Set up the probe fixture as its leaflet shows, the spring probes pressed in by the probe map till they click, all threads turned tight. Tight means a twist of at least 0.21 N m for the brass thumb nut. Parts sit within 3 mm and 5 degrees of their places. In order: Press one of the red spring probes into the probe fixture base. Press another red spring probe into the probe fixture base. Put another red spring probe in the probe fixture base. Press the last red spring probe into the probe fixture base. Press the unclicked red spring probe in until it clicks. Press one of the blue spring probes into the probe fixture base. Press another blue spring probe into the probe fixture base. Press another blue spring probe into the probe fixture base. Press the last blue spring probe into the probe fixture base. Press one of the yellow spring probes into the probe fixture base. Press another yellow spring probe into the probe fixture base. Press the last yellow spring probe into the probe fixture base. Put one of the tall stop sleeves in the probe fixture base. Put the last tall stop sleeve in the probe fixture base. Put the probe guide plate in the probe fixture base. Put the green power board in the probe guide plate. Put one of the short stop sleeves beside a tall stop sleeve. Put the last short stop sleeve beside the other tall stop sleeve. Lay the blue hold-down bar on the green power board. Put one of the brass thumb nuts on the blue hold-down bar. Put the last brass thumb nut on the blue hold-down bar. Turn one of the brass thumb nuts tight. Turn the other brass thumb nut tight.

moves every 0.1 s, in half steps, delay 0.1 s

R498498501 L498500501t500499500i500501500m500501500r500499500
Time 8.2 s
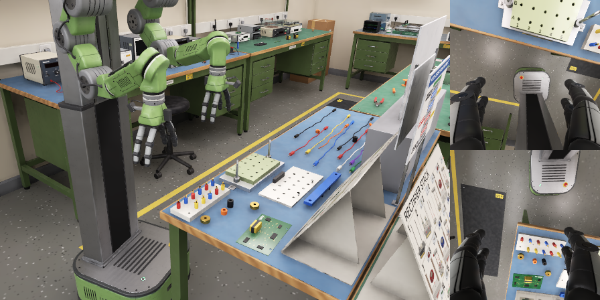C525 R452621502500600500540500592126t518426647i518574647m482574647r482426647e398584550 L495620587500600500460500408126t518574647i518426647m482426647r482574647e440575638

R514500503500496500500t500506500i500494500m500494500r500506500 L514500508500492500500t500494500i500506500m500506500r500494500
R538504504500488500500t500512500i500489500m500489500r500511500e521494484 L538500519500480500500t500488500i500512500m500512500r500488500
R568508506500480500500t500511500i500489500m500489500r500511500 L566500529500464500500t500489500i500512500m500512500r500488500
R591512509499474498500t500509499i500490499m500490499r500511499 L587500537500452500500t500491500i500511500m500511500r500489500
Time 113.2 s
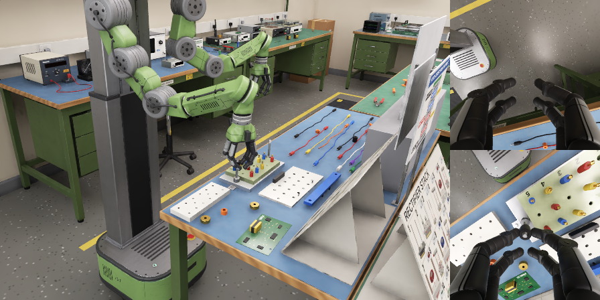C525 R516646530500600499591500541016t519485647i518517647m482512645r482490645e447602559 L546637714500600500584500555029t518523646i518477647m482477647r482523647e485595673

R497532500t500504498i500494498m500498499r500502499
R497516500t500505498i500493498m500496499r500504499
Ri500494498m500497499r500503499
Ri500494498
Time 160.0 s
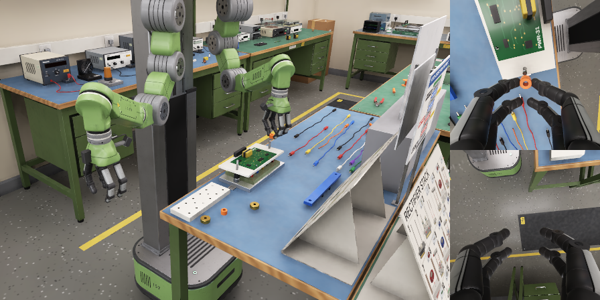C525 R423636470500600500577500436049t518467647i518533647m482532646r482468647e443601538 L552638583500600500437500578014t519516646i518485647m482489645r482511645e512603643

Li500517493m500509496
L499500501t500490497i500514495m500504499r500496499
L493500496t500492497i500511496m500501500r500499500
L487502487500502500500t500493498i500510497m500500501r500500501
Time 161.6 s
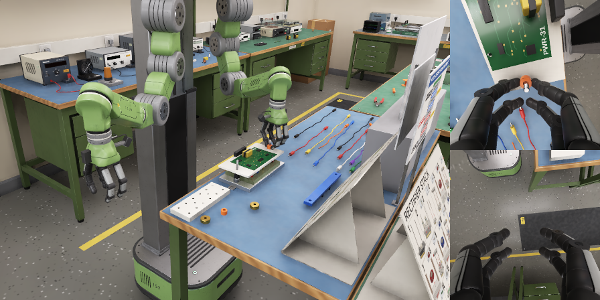C525 R423636470500600500577500436049t518467647i518533647m482532646r482468647e443601538 L550648581500600500438500578014t519516647i518486647m482491644r482509644e511607644

Lt500496499i500505499
L500500503500498500500t500499499i500502499m500500501r500499500
Lt500501500i500499500m500500501r500500501
L500502503t500501500m500499500r500501500
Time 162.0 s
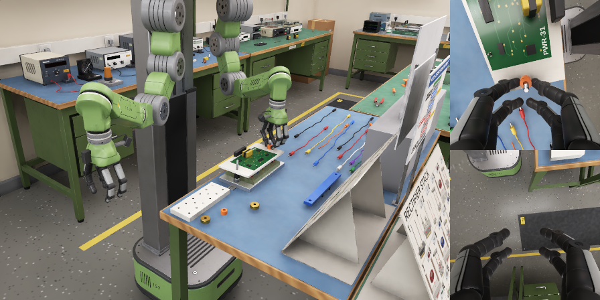C525 R423636470500600500577500436049t518467647i518533647m482532646r482468647e443601538 L550648581500600500437500578015t519517647i518485647m482490645r482510644e511607644

L500498503500502500500t500502500i500498500m500498499r500503500
L500482503t500502500i500497500m500497499
L499462501t500506500i500493500m500492501r500508501
L500446500t500504500m500491502r500509501
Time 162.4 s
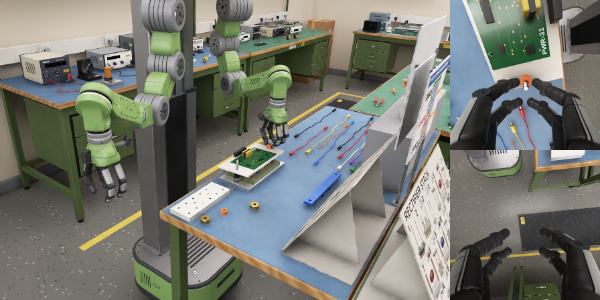C525 R423636470500600500577500436049t518467647i518533647m482532646r482468647e443601538 L550646581500600500438500578020t519519647i518483646m482488644r482512645e511606644

L497444494500504500500m500492502r500508501
L485460465500520500500m500494501r500505501
L471480431500538500500r500503501
L462494408500548500500m500498501
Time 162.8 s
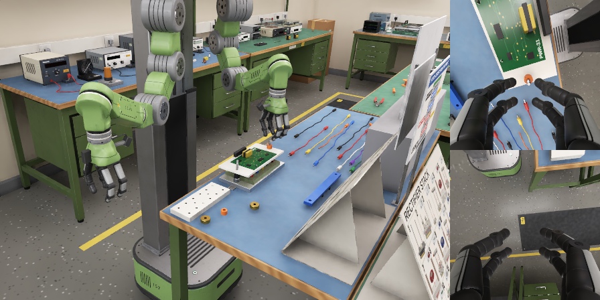C525 R423636470500600500577500436049t518467647i518533647m482532646r482468647e443601538 L548636576500600500445500584029t519523647i518478647m482479646r482521646e513601641

L462498402500550500500
L462498402500550500500
L461496404497550500500
L459496405497550500500
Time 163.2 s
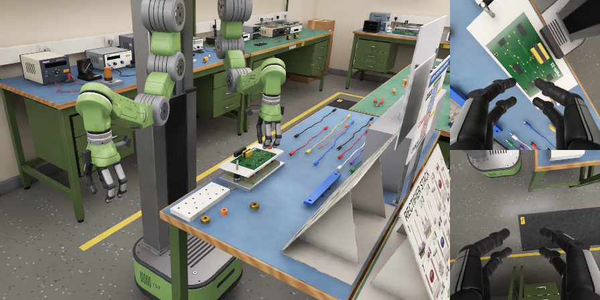C525 R423636469500600500577500436049t518467647i518533647m482532646r482468647e443601538 L540636555500600501478499598029t519523647i518477647m482478647r482522646e517598626

L459496405497550500500
L461496404499552501500
L462496402497552503500
L462496402496550501500
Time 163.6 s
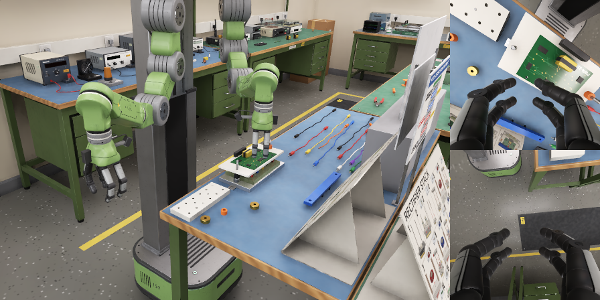C525 R423636470500600500577500436049t518467647i518533647m482532646r482468647e443601539 L532636535500600502515498599029t519523647i518477647m482478647r482522646e517594609

L461496404496550501500
L462496411497548500500
L466494421497542500500
L475496441496532501500
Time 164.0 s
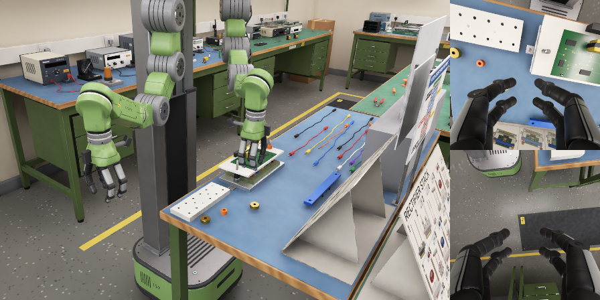C525 R423636469500600500577500436049t518467647i518533647m482532646r482468647e443601539 L524635515500600502548498588029t519523647i518477647m482478647r482522646e516586592

L485496462496520501500
L493498484497510500500
hold
L500500503497500500500
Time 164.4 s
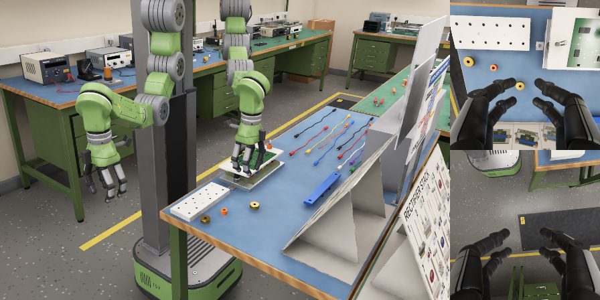C525 R423636470500600500577500436049t518467647i518533647m482532646r482468647e443601539 L521635508500600501559499581029t519523647i518477647m482478647r482522646e515581584

hold
hold
B500499500
B500493500
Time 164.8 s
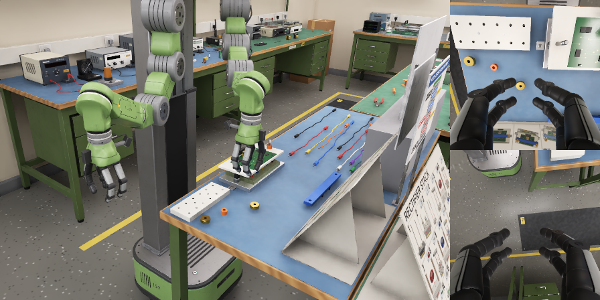C525 R423636470500600500577500436049t518467647i518533647m482532646r482468647e443601539 L521635508500600500559500581029t519523647i518477647m482478647r482522646e515581584

B500481500
B500468501
B500460501
B500457500
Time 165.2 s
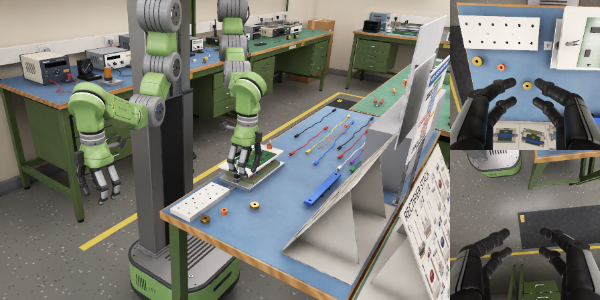C525 R420635465500600499577500436049t518467647i518533647m482532646r482468647e439601533 L518635503500600500559501581029t519523647i518477647m482478647r482522646e511581578

B499461500
B499470500
B500484500
hold
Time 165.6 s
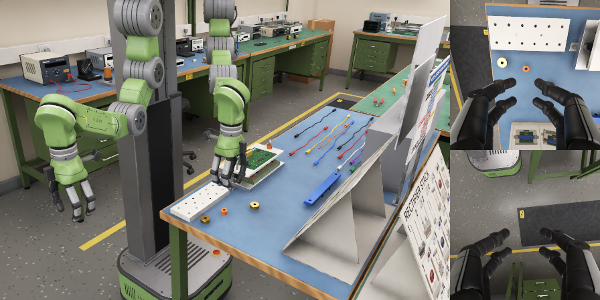C525 R408637449501600501577500436049t518467647i518533647m482532646r482468647e429601520 L506636487501600501559499581029t519523647i518477647m482478647r482522646e501581566

R507490513499500501500
hold
hold
hold
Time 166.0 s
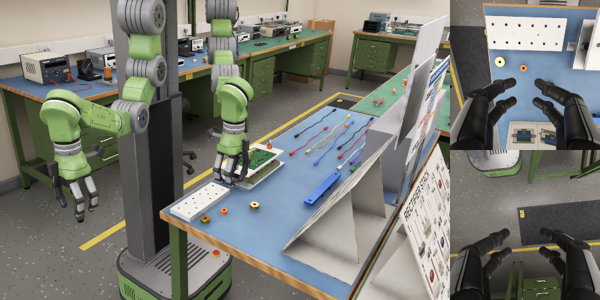C525 R410635451500600500577500436049t518467647i518533647m482532646r482468647e429601520 L508635489500600500558500581029t519523647i518477647m482478647r482522646e501581565

hold
L499498501
hold
R504494507
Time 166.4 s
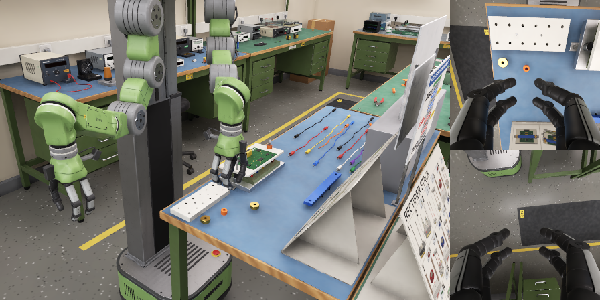C525 R408636450500600500577500436049t518467647i518533647m482532646r482468647e429601519 L507635488500600500559499581029t519523647i518477647m482478647r482522646e500581565

hold
L499504501
L497530500
L499560501
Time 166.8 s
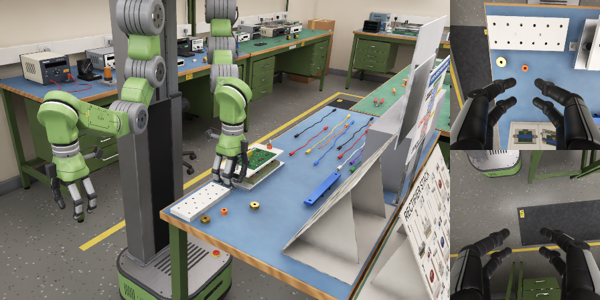C525 R409636450500600500577500436049t518467647i518533647m482532646r482468647e429601519 L507636488500600500559500581029t519523647i518477647m482478647r482522646e501581565

L501584504
L503588506
L503572506
L501548504
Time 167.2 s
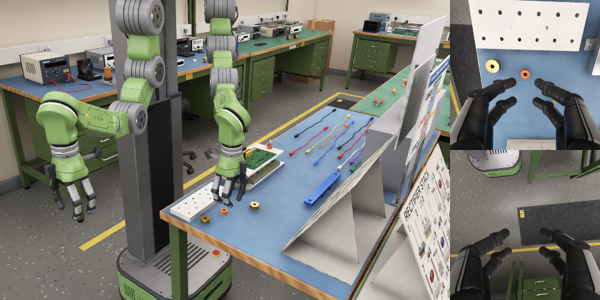C525 R409636450500600500577500436049t518467647i518533647m482532646r482468647e429601519 L507653488500600501559499581029t519523647i518477647m482478647r482522646e501584565

L500522503
hold
hold
hold
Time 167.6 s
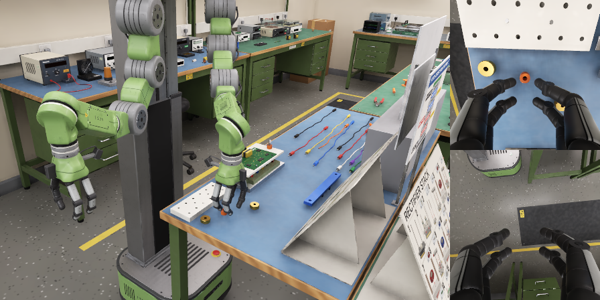C525 R409636450500600500577500436049t518467647i518533647m482532646r482468647e429601519 L507658488500600500559500581029t519523647i518477647m482478647r482522646e501585565

hold
L500514503
L500528503
L500528503
L499520501
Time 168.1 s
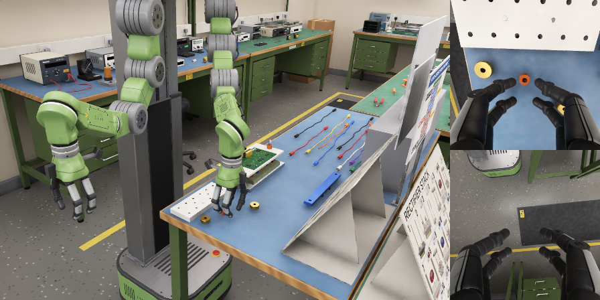C525 R409636450500600500577500436049t518467647i518533647m482532646r482468647e429601519 L507661488500600500559500581029t519523647i518477647m482478647r482522646e501585564

hold
L499502504
Lm500499500
hold
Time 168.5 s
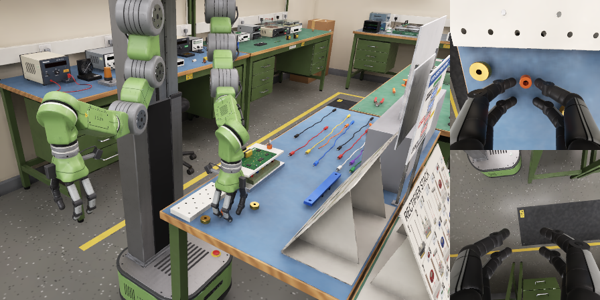C525 R409636450500600500577500436049t518467647i518533647m482532646r482468647e429601519 L507663488500600500559500581029t519523647i518477647m482478647r482522646e501585564

Lt500497500i500503500m500503500r500498500
L499500504t500495500i500505500m500505500r500496500
Lt500495500r500495500
L500502506t500495500i500505500m500505500r500496500
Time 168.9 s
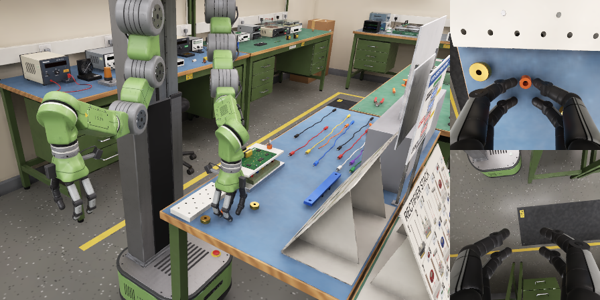C525 R409636450500600500577500436049t518467647i518533647m482532646r482468647e429601519 L507663488500600500559500581023t519519647i518480646m482481647r482520646e501585564

Lt500496500i500505500m500504500r500496500
Lt500495498i500507498m500507498r500494498
L500500503t500490496i500513495m500513495r500487495
L500496503t500487495i500518493m500517493r500484493
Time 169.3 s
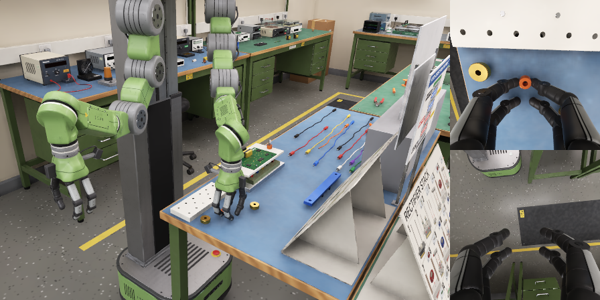C525 R409636450500600500577500436049t518467647i518533647m482532646r482468647e429601519 L507664488500600500559500581015t519515646i518484646m482487646r482514646e501585564

L500488503i500517493m500513494
L499470507499504501500i500518493m500508497r500492497
L500454514499510501500t500489496i500516494m500506498r500494498
L504454535499530499500t500491497i500514495m500504499r500496499
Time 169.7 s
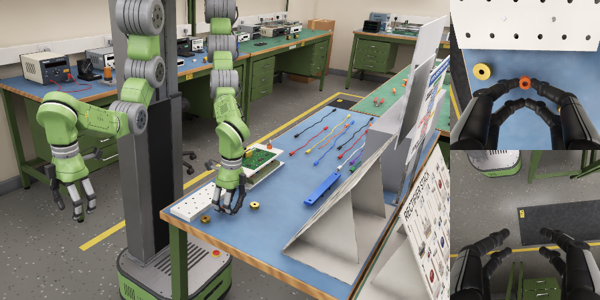C525 R409636450500600500577500436049t518467647i518533647m482532646r482468647e429601519 L507660489499600500560501580013t519514646i518485646m482494643r482506643e501586565

L507460555500552497500t500492497i500512496m500502499r500497499
L507466567501562499500t500493498i500509497m500501500r500499500
L507466567503564500500t500495498i500507498m500498501r500502501
L507468567503564500500t500496498i500505498m500497501r500503501
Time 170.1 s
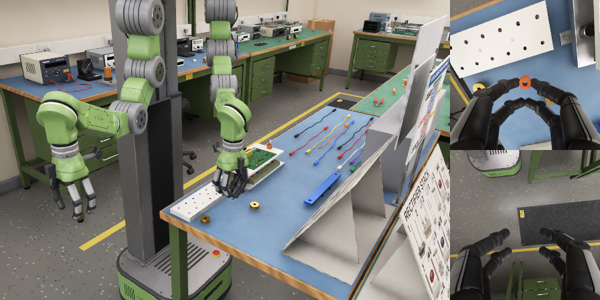C525 R409636450500600500577500436049t518467647i518533647m482532646r482468647e429601519 L509652500500600499584500554014t519515647i518485646m482494644r482507643e500593576

L507466567503566500500t500497499i500504499m500496502r500504502
L507466567501566499500t500498499i500503499m500496501r500504501
L507466567501564499500t500497499i500505499m500498501r500502501
L508468568503564500500m500499500
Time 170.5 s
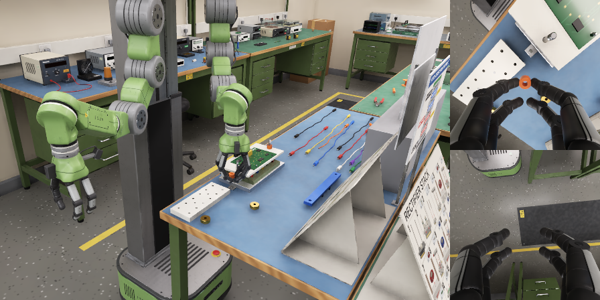C525 R409636450500600500577500436049t518467647i518533647m482532646r482468647e429601519 L510645513500600499599500510015t519515647i518484647m482490645r482511645e500596588

L508468565503562500500t500495498i500507498m500502499r500498499
L505472554503552500500
L503480540503540500500i500507497
L503490523501522499500t500494498i500508497m500502499r500498499
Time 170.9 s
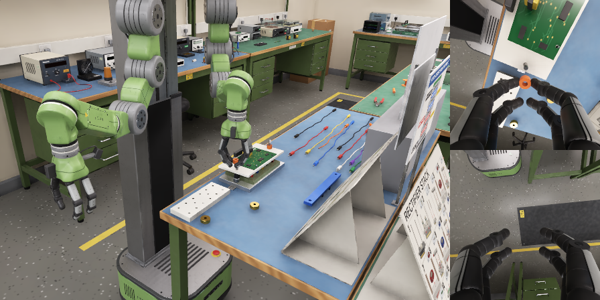C525 R409636450500600500577500436049t518467647i518533647m482532646r482468647e429601519 L511638525500600499596500471014t519515646i518484647m482491645r482510644e500596599

Li500509496m500502499r500498499
L500498503t500493498m500503499r500497499
L499498501501500501500i500509497
hold
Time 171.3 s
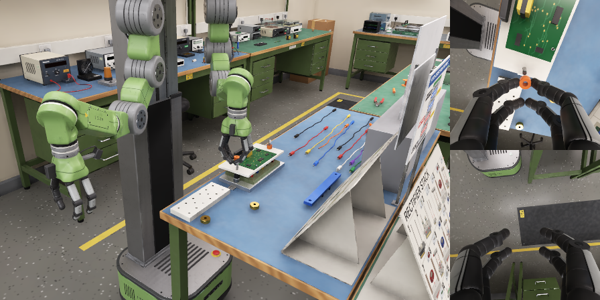C525 R409636450500600500577500436049t518467647i518533647m482532646r482468647e429601519 L512638527500600500594500465014t519515647i518485646m482493644r482508643e500595601

Lt500494498m500500501r500500501
L501498504t500496499i500506498m500498501r500502501
L504500516t500497499i500505498m500496501r500503501
L507502524499498501500t500498499i500504499m500496501r500504501
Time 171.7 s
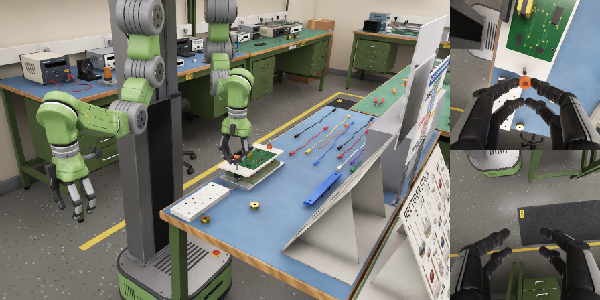C525 R409636450500600500577500436049t518467647i518533647m482532646r482468647e429601519 L512638527500600500594500465014t519515647i518484646m482492644r482509644e500595600

L506504520i500503499m500496501r500504501
L503506508r500503501
L500508503t500496499i500505499m500501500r500500501
L499510501t500494498i500508497m500504499r500496499
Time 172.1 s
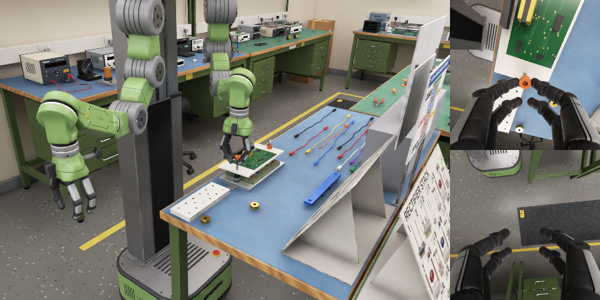C525 R409636450500600500577500436049t518467647i518533647m482532646r482468647e429601519 L513639530499600499594501465015t519515647i518484647m482488645r482513645e500596603

L499526501t500493498i500510497m500506498r500494498
L500542503t500494498i500509497m500504499r500496498
L500540503t500496499i500507498m500499500r500500499
L500528503i500505499m500497501r500503501
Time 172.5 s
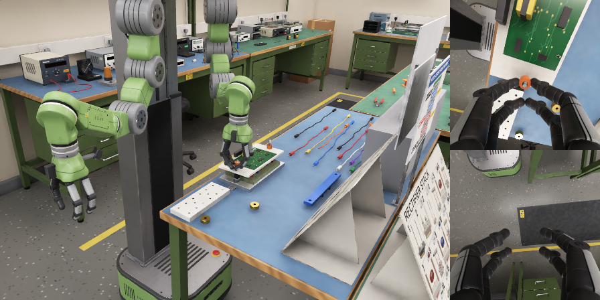C525 R409636450500600500577500436049t518467647i518533647m482532646r482468647e429601519 L513645530499600500594501465014t519515647i518484647m482493644r482508644e500598604

L500514503t500497499i500504499m500496501r500504502
Lt500497499m500497501
L499502504t500498499i500504499m500497501r500503501
Li500503499
Lt500499499i500502499
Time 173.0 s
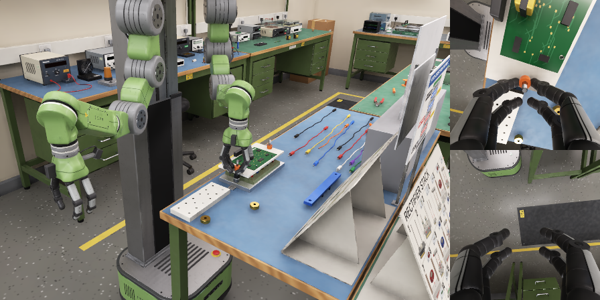C525 R409636450500600500577500436049t518467647i518533647m482532646r482468647e429601519 L513648529499600499594501465015t519515647i518484647m482489645r482512646e500600604

Lt500499500i500501500m500501500r500499500
Lt500500501i500499500m500501500r500499500
Lt500501501m500499500r500501500
L500498503t500502500i500498500m500498500r500502500
L500482503t500504500i500497500m500497500r500503500
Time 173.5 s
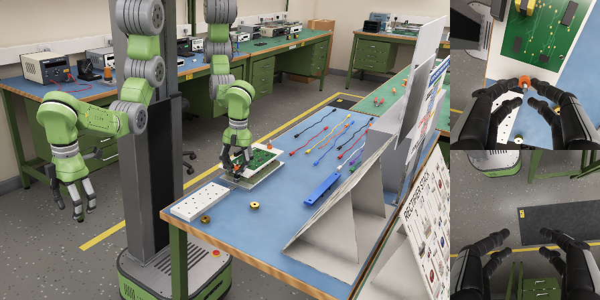C525 R409636450500600500577500436049t518467647i518533647m482532646r482468647e429601519 L513648530499600499594501465017t519515647i518482647m482488646r482513646e500600604

L500460503t500507500i500494500m500493500r500506500
L504444504t500508500i500493500m500490501r500509501
L514446506500502500500i500495500m500491501r500509501
L548474506499506499500m500494501
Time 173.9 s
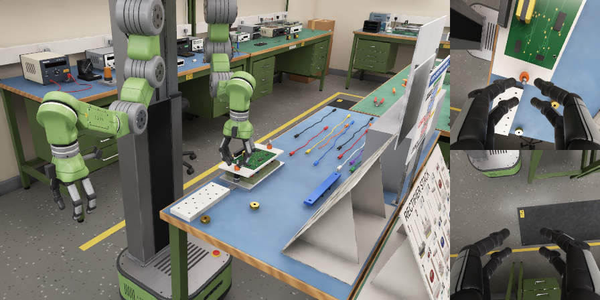C525 R409636450500600500577500436049t518467647i518533647m482532646r482468647e429601519 L513640530499600499594501465030t519523647i518476647m482480646r482520646e500597604

L583506510499508496500
R500498503 L605522512497510494500m500498500
L607524512496510493500
L607524512496510493500
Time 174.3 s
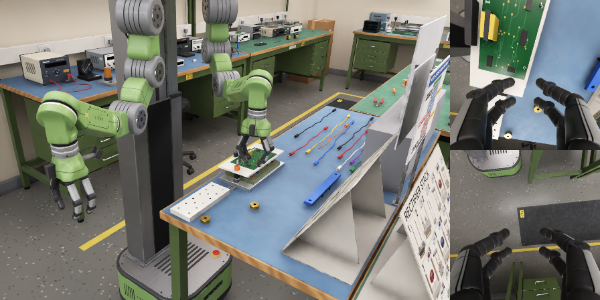C525 R409636450500600500577500436049t518467647i518533647m482532646r482468647e429601519 L531640531501600498591498460034t519525647i518475647m482476647r482524647e504596603

L607524512496510493500
L607524512496510493500
L607524512497510492500
L607524512497512492500
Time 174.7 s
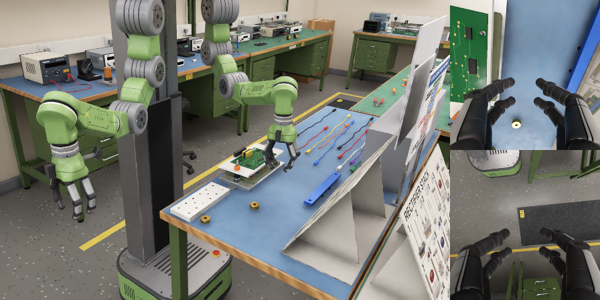C525 R409636450500600500577500436049t518467647i518533647m482532646r482468647e429601519 L551645533504600496589494454034t519525647i518475647m482476647r482524647e510597602

L607524512494512491500
L607524512494510491500
L605522512497510492500
L600520510497510492500
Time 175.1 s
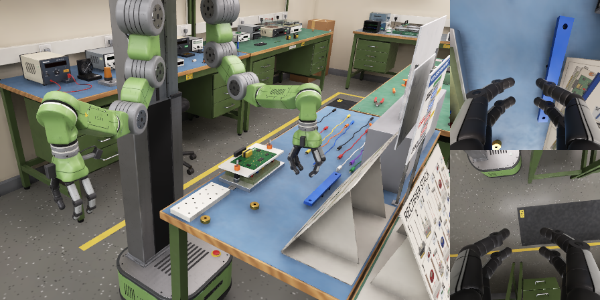C525 R409636450500600500577500436049t518467647i518533647m482532646r482468647e429601519 L576651535509599493584489447034t519525647i518475647m482476647r482524647e519596599

L590520509497508492500
L569516507496506493500
L545508506497504494500
L521502504
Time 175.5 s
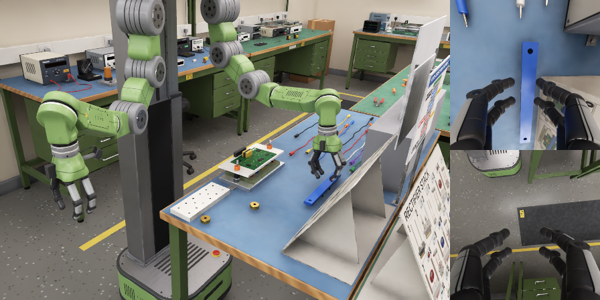C525 R409636450500600500577500436049t518467647i518533647m482532646r482468647e429601519 L593656537512599491580485442034t519525647i518475647m482476647r482524647e529594596

hold
hold
hold
hold
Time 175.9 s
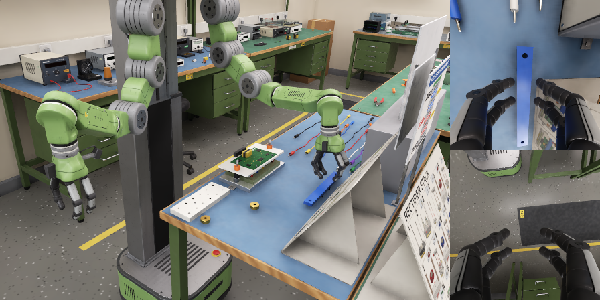C525 R409636450500600500577500436049t518467647i518533647m482532646r482468647e429601519 L595656537513599491580484442034t519525647i518475647m482476647r482524647e530593595

hold
L501516501
L501528501
L501528501
L501520501
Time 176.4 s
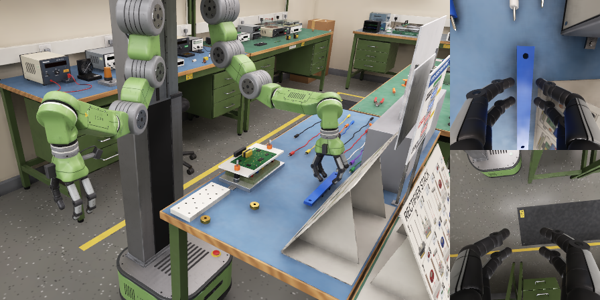C525 R409636450500600500577500436049t518467647i518533647m482532646r482468647e429601519 L595659537513599491580484442034t519525647i518475647m482476647r482524647e530594595

hold
hold
L499498501
hold
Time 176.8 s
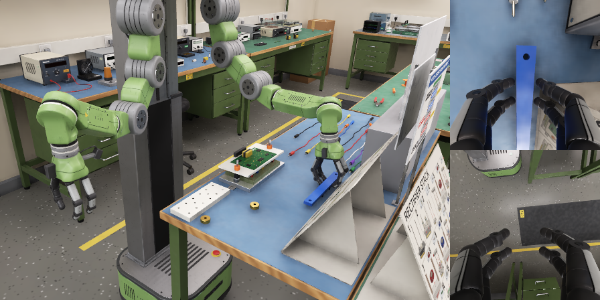C525 R409636450500600500577500436049t518467647i518533647m482532646r482468647e429601519 L595662536513599491580484442034t519525647i518475647m482476647r482524647e531594595

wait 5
L500496503t500494500i500506500m500505500r500495500
L500494503
Lt500494500i500506500m500505500r500495500
Lt500499500i500501500m500501500r500495500
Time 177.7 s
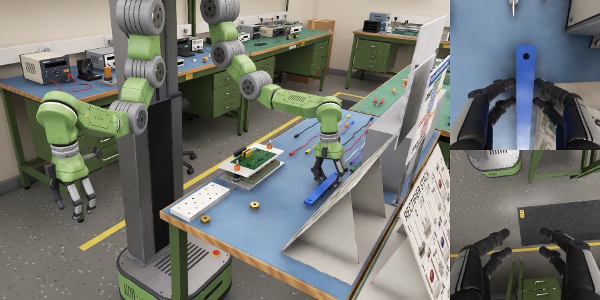C525 R409636450500600500577500436049t518467647i518533647m482532646r482468647e429601519 L595661536513599490580484442027t519521647i518478647m482478647r482521647e531594595

Lt500489496i500515494m500514495r500486495
Lt500479490i500529486m500528487r500472487
Lt500472486i500540478m500539479r500463479
hold
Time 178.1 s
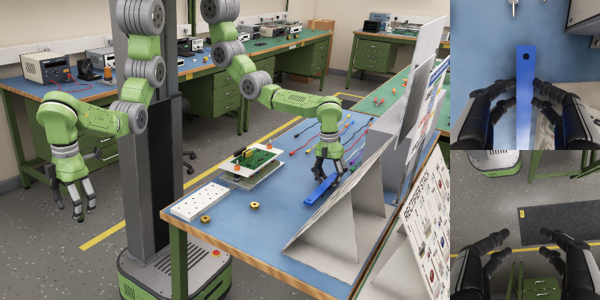C525 R409636450500600500577500436049t518467647i518533647m482532646r482468647e429601519 L595661536513599491580484442022t519518646i518480646m482480646r482518646e531594595

Lr500465481
Li500538479m500537480
L500494503
L497486503
L494470506
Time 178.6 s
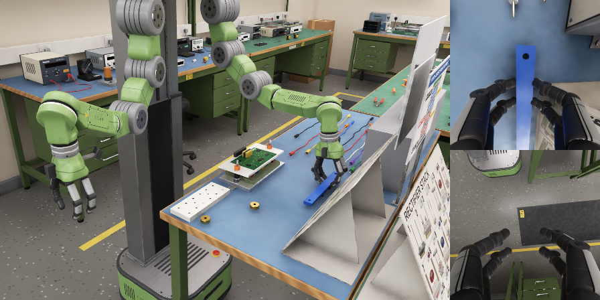C525 R409636450500600500577500436049t518467647i518533647m482532646r482468647e429601519 L595661536513599491580484442021t519518646i518480646m482480646r482518646e531594595

L486456508
L456454521
L425462535e443516542
L406468542499500501500
